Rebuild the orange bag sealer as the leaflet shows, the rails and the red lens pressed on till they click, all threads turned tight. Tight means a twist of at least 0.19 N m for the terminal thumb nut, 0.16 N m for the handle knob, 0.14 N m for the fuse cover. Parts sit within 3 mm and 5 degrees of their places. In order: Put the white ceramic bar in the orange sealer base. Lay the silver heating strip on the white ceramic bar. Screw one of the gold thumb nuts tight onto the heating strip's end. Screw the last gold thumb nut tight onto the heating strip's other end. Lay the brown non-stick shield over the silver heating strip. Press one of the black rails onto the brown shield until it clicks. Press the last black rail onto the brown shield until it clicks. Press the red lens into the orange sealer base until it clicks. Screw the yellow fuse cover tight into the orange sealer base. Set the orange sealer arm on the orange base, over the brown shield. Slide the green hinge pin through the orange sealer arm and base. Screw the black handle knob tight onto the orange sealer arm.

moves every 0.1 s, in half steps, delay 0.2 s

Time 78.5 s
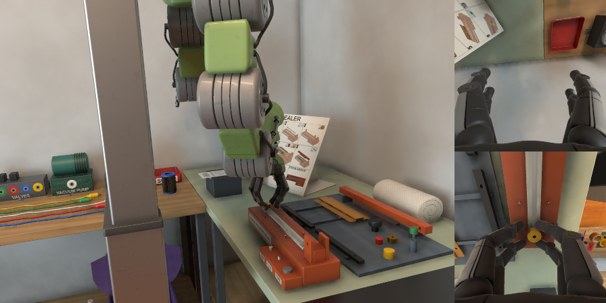C513 R526599517499600500403499475016t518484646i518516647m482517647r482485647e509544443 L465534660498597526401501486126t518574647i518426647m482426647r482574647e473506575

R497500497501494498500t500497500i500503500m500502500r500496500
R495498496501486498500t500493500i500508500m500506500r500493500
R492498499500478500500i500509500
R491500501500474500500i500506500
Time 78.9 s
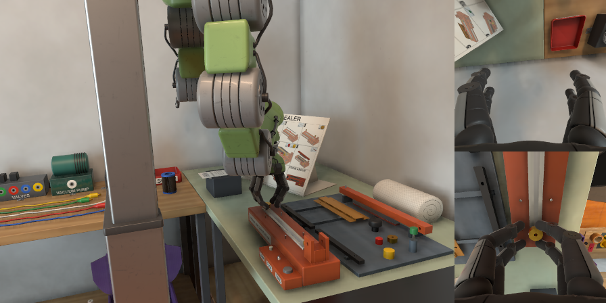C513 R526599518500600500404500473017t518484646i518516646m482517647r482484647e509544443 L465535662498597526401501486126t518574647i518426647m482426647r482574647e473506575

R490500503500470500500i500501500
R490500503500468500500
R489500500502468501500
R490500499502468501500
